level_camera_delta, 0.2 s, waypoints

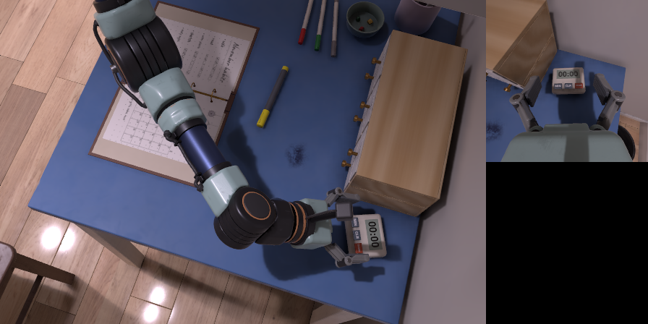R 200 852 196, 84 53 6, 7 0 -100, 90. Base. Camera 922, 0 94 35, 100 0 0

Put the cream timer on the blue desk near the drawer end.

R500516500499500500500 B500500500
